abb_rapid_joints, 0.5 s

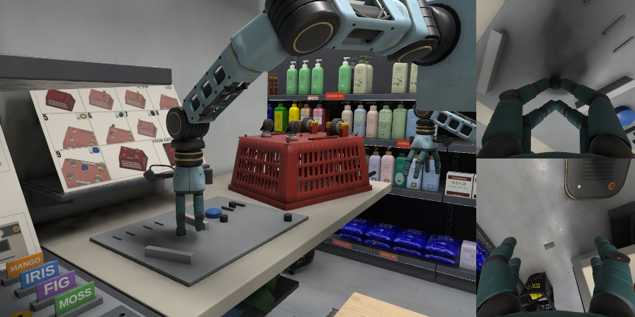R joints -11 15 7 125 18 -115 -87, 334 -301 47, 0 0 -100, 0 100 0, 112, tips 19 -66 131, 19 66 131, -19 66 131, -19 -66 131. L joints 66 97 -101 86 -84 55 -36, 302 602 36, 1 1 -100, 92 -38 0, 12, tips 19 14 130, 19 -15 130, -19 -5 127, -19 5 127. Torso joints 742. Base. Camera -363 887 303, 84 -51 -17, -52 -85 0
T_ROB_R: MoveAbsJ [-11.5,14.9,7.1,125.5,17.6,-114.5,-86.7], vmax, fine, tool0;
T_ROB_R: g_MoveTo 111.7;
T_ROB_R: Set_thumb [18.6,-65.8,131.2];
T_ROB_R: Set_index [18.6,65.7,131.2];
T_ROB_R: Set_middle [-18.6,65.7,131.2];
T_ROB_R: Set_ring [-18.6,-65.7,131.2];
T_ROB_L: MoveAbsJ [66.2,97.2,-101.5,85.7,-83.8,54.8,-36.1], vmax, fine, tool0;
T_ROB_L: g_MoveTo 12.3;
T_ROB_L: Set_thumb [18.8,13.6,129.8];
T_ROB_L: Set_index [18.6,-14.9,130.1];
T_ROB_L: Set_middle [-18.6,-5.2,127.0];
T_ROB_L: Set_ring [-18.6,5.1,127.1];
Set_torso [741.8];
Set_base [0.0,0.0,0.0];

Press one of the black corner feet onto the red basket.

T_ROB_R: MoveAbsJ [-11.5,14.9,7.0,125.5,17.5,-114.5,-86.7], vmax, fine, tool0;
T_ROB_L: MoveAbsJ [71.1,103.6,-93.4,112.9,-95.0,67.9,-12.2], vmax, fine, tool0;
T_ROB_L: g_MoveTo 0.0;
T_ROB_L: Set_thumb [18.8,-5.8,120.7];
T_ROB_L: Set_index [18.6,14.5,114.4];
T_ROB_L: Set_middle [-18.6,13.7,115.0];
T_ROB_L: Set_ring [-18.6,-13.8,116.0];
Set_base [0.1,0.1,0.0];
